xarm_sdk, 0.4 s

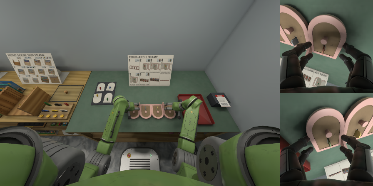R 456 -261 38, 32 22 -92, 12 96 27, 82, tips 19 -51 146, 18 47 147, -18 47 147, -18 -47 147. L 455 62 37, 31 -21 -93, -11 96 -26, 82, tips 18 50 147, 18 -48 147, -18 -48 147, -18 48 147. Base. Head 0 54. Camera 105 -1 755, 58 0 -81, 0 -100 0
right.set_servo_cartesian([455.9, -261.5, 37.7, 163.9, 16.3, 168.4])
right.set_gripper_position(551)
right.move_thumb(18.6, -50.5, 146.2)
right.move_index(18.4, 47.3, 146.9)
right.move_middle(-18.4, 47.3, 146.9)
right.move_ring(-18.4, -47.3, 146.9)
left.set_servo_cartesian([455.4, 61.7, 36.6, -164.3, 16.0, -168.9])
left.set_gripper_position(550)
left.move_thumb(18.3, 50.0, 146.7)
left.move_index(18.4, -47.7, 146.7)
left.move_middle(-18.4, -47.7, 146.7)
left.move_ring(-18.4, 47.7, 146.7)
base.move(0.0, 0.0, 0.0)
head.move(0.0, 54.3)

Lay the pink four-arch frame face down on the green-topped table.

right.set_servo_cartesian([454.5, -257.1, 29.6, 163.2, 15.9, 167.8])
right.set_gripper_position(445)
right.move_thumb(18.5, -30.4, 145.2)
right.move_index(18.4, 47.6, 146.9)
right.move_middle(-18.4, 47.6, 146.9)
right.move_ring(-18.4, -47.6, 146.9)
left.set_servo_cartesian([454.3, 57.3, 28.4, -163.3, 15.9, -168.2])
left.set_gripper_position(442)
left.move_thumb(19.2, 29.7, 145.6)
left.move_index(18.4, -48.6, 146.9)
left.move_middle(-18.4, -48.6, 146.9)
left.move_ring(-18.4, 48.6, 146.9)
base.move(-0.1, 0.2, 0.0)
